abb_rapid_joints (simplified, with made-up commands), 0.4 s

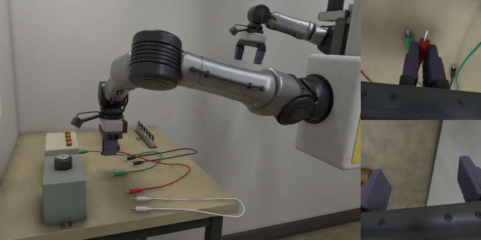R joints 115 8 -84 78 -69 96 -32, 504 59 358, 7 12 -99, 96 27 10, 94. L joints 30 108 -51 103 -81 68 -88, 316 643 78, 0 5 -100, 100 3 0, 10. Torso joints 221. Base. Camera -586 781 405, 90 -36 -24, -36 -93 5
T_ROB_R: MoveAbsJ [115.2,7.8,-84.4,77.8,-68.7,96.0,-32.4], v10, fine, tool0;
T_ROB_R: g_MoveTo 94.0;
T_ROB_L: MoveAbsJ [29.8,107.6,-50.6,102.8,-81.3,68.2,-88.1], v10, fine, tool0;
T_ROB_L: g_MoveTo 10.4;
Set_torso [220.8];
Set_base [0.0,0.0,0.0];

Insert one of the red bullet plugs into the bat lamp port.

T_ROB_R: MoveAbsJ [115.2,7.9,-84.4,77.9,-68.6,95.9,-32.3], v10, fine, tool0;
T_ROB_L: MoveAbsJ [27.9,97.0,-42.8,89.3,-86.4,75.2,-95.0], v200, fine, tool0;
T_ROB_L: g_MoveTo 0.0;
Set_base [-0.1,0.0,0.0];
